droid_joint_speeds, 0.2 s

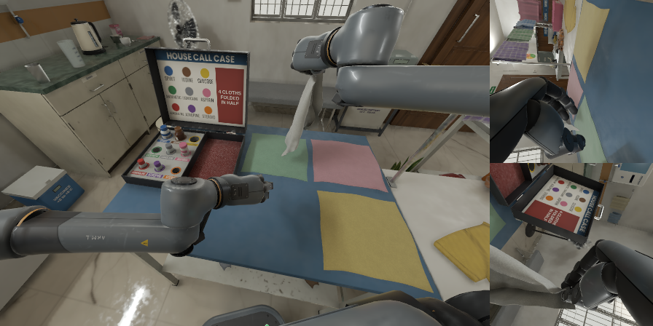R joints -37 121 47 125 48 -44 10, 605 -297 348, 65 -59 -47, 67 74 0, 0, tips 15 36 124, 24 48 124, 6 47 125, -14 43 56. L joints 64 56 -85 139 12 -38 10, 418 -93 114, 68 -25 -68, 25 96 -11, 34, tips 16 -22 124, 26 -72 124, 6 -72 124, -13 -40 66. Torso joints 565. Base. Head -11 46. Camera 129 -16 521, 68 -14 -72, -20 -98 0

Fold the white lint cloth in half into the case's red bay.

[0.00, 0.00, 0.00, 0.00, 0.00, 0.00, 0.00, 1.00, 0.000, 0.000, 0.000, 0.000, 0.000, 0.000, 0.000, 0.000, 0.000, 0.000, 0.000, 0.000, 0.00, 0.00, 0.00, 0.00, 0.00, 0.00, 0.00, 0.65, 0.000, 0.000, 0.000, 0.000, 0.000, 0.000, 0.000, 0.000, 0.000, 0.000, 0.000, 0.000, 0.000, 0.000, 0.000, 0.00, 0.00, 0.00]
